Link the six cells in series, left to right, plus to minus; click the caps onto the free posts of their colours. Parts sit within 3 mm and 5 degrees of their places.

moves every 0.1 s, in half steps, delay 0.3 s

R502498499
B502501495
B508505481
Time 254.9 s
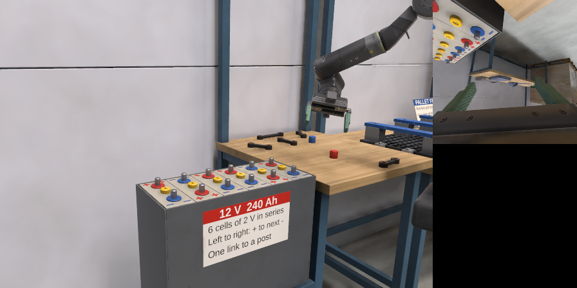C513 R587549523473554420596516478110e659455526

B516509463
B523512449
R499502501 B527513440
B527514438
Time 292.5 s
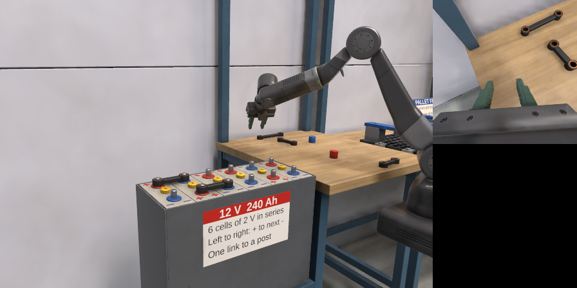C513 R544569626492580559599500514042e618486544

R536498588501538501500
R536502588503538500500
R535506589501536499500
R533514588500536500500
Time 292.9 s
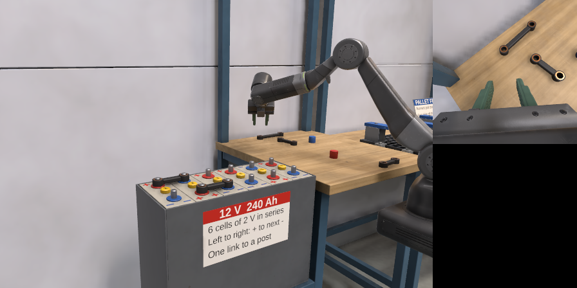C513 R552569649511580559598500482042e611497558

R535524584500536500500
R530528571500530500500
R521526553501522501500
R514518531503514500500
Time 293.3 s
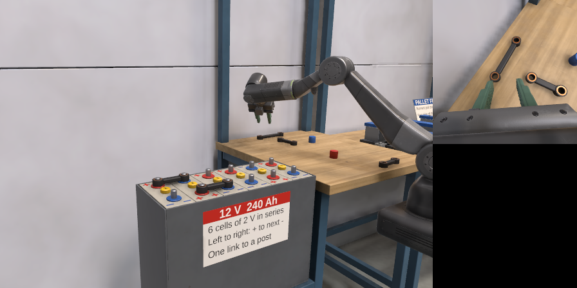C513 R559571668528580553589499455042e605515573

R507508513
hold
R503498500
hold
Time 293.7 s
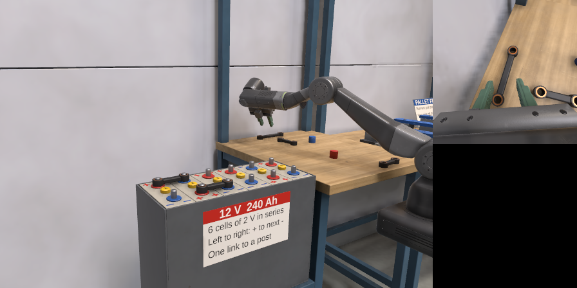C513 R563577678535580549581500442042e602526580

R506504503
R511512509
R518524519
R524534527
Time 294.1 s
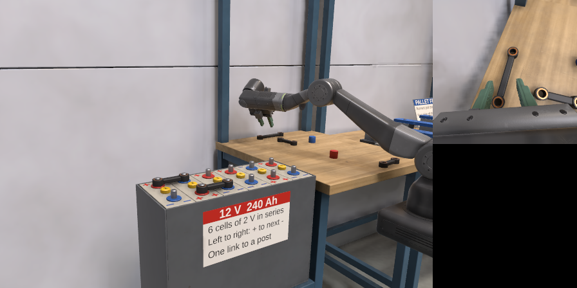C513 R563577679535580549581500442042e602527581

R524536527
R520536517
R513532510
R507528504
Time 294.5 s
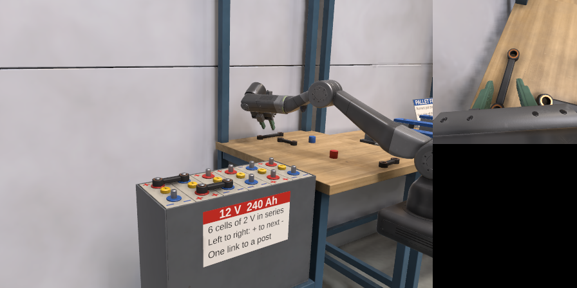C513 R567583684535580549581500442042e604530584

R504520501
R503510500
hold
hold
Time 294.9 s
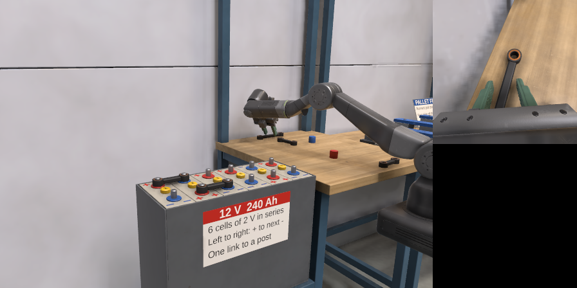C513 R569590686535580549581500442042e604531585

R503498497500500503460
R503498497500500503460
R501496499500500500460
hold
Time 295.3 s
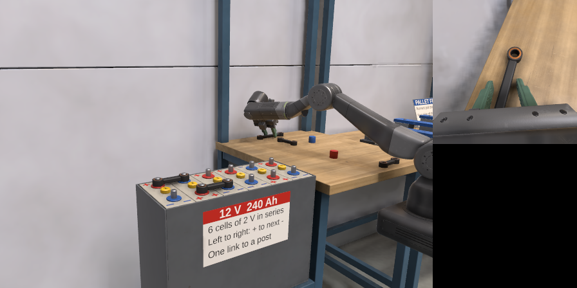C513 R569591686535580549581500442042e604531585

R501498499500500500468
hold
hold
hold
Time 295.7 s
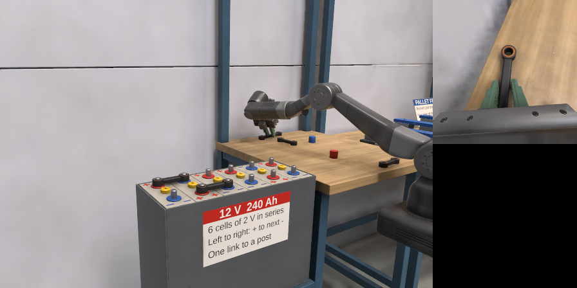C513 R569591686535580549581500442018e604531586

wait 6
R503496497
hold
hold
R501498499
R501496499
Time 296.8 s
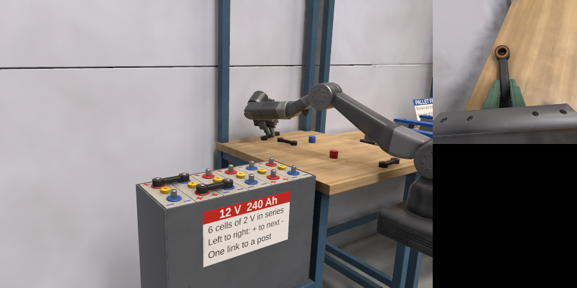C513 R569591686535580549581500442017e604531585

R501478496
R501454493
R493430476500494500500
R486418455500486500500
R479420431500480500500
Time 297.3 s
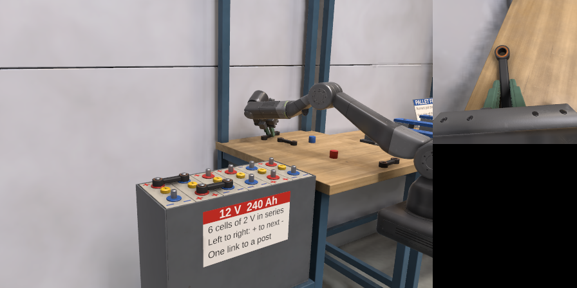C513 R569588685535580549581500442017e605529585

R477436416500476500500
R471458408500474500500
R468476402500472500500
R467490398500472500500
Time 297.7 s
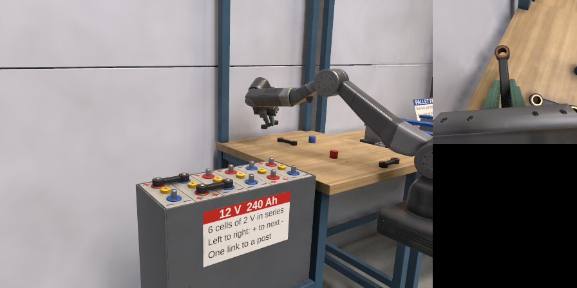C513 R566574676530580552586500450017e607515577

R467496395500472500500
R467498395500470500500
R468498396499470501500
R468498396499470501500
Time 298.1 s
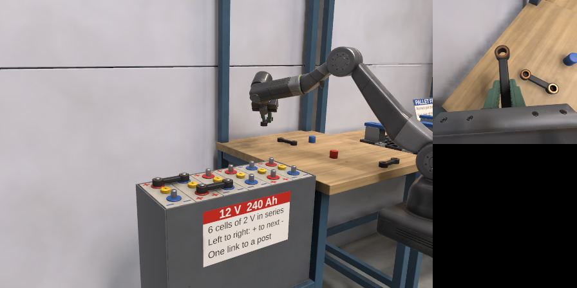C513 R558568652517580558596500472017e613494557

R467498398499470499500
R467496395499470499500
R467496395500470500500
R468498396500470500500
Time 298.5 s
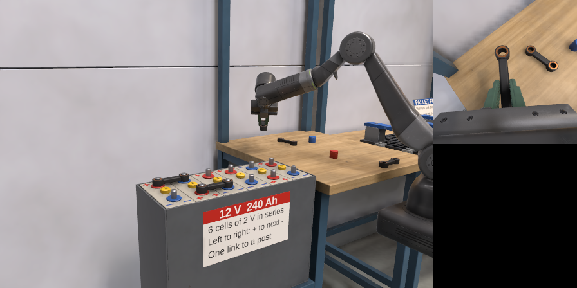C513 R550568629503580560600500495017e618486544

R467498395499470501500
R467498395499470501500
R468498394500470500500
R467498395500470500500
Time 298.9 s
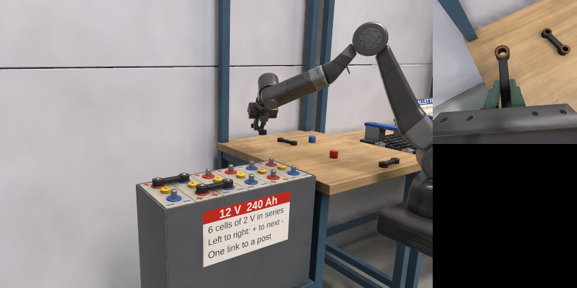C513 R542568606489580560598500518017e622480533

R467496395499470501500
R468496394499470501500
R468498394500470500500
R468498394500470500500
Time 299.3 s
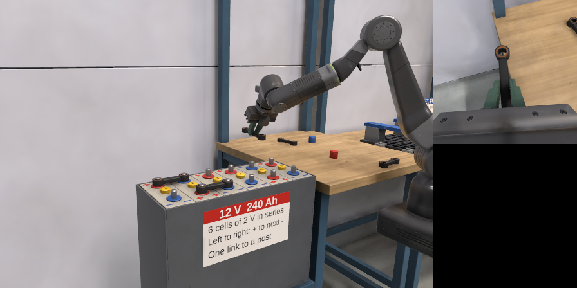C513 R535568586478580556593499537017e624478526

R468496394499470501500
R468498394499470501500
R468498394500470500500
R467498392500470500500
